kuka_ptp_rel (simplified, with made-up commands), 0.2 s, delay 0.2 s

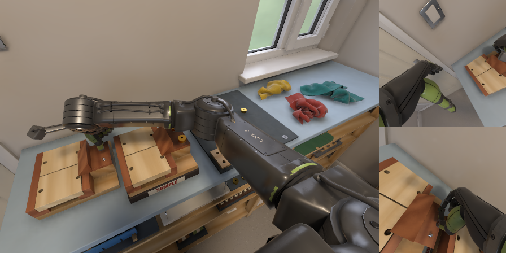R joints 79 5 -80 78 43 -86 71, 567 56 79, -1 -2 -100, 100 -1 -1, 6, tips 18 31 107, 18 61 108, 6 44 67, -10 41 60, -22 40 54. L joints 109 65 -73 102 83 -92 36, 479 331 317, 0 -1 -100, -100 0 0, 96, tips 15 12 123, 21 -106 124, 4 -106 125, -13 -107 122, -28 -104 102. Torso joints 344. Base. Camera 97 -35 518, 65 -33 -69, -45 -89 0

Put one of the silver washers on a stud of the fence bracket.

R: PTP_REL {A1 -0.14, A2 -0.11, A3 -0.08, A4 -0.24, A5 -0.13, A6 0.19, A7 -0.03}
R: GRIP(0.0)
